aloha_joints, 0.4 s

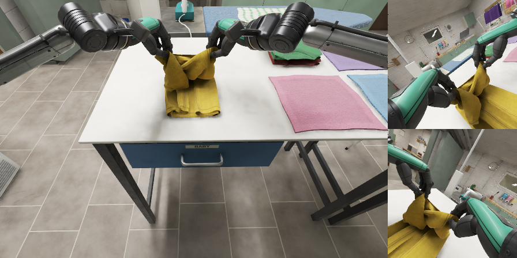R joints 95 48 -87 101 55 -34 50, 629 -55 1022, 31 35 -88, 83 34 43, 0, tips 16 49 120, 21 61 126, 4 60 126, -12 53 121, -28 55 109. L joints 78 48 -66 102 54 -41 39, 628 77 1026, 32 -35 -88, -84 33 -44, 0, tips 15 -49 121, 21 -61 126, 4 -59 126, -13 -54 122, -27 -56 109. Torso joints 235. Base. Head 0 42. Camera 141 0 1282, 65 0 -76, 0 -100 0
[1.363, 0.844, -1.157, 1.784, 0.945, -0.717, 0.682, 0.00, 0.015, -0.049, 0.121, 0.021, -0.061, 0.126, 0.004, -0.059, 0.126, -0.013, -0.054, 0.122, -0.027, -0.056, 0.109, 1.650, 0.830, -1.518, 1.755, 0.952, -0.585, 0.873, 0.00, 0.016, 0.049, 0.120, 0.021, 0.061, 0.126, 0.004, 0.060, 0.126, -0.012, 0.053, 0.121, -0.028, 0.055, 0.109, 0.235, 0.000, 0.000, 0.000, -0.002, 0.734]

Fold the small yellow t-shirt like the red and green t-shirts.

[1.341, 0.827, -1.149, 1.807, 0.861, -0.708, 0.739, 0.00, 0.017, -0.056, 0.118, 0.020, -0.049, 0.122, 0.005, -0.054, 0.123, -0.013, -0.055, 0.122, -0.027, -0.056, 0.109, 1.624, 0.885, -1.504, 1.801, 0.902, -0.552, 0.895, 0.00, 0.017, 0.055, 0.117, 0.020, 0.048, 0.122, 0.004, 0.054, 0.123, -0.012, 0.053, 0.121, -0.028, 0.055, 0.109, 0.235, 0.000, 0.000, 0.000, -0.003, 0.734]
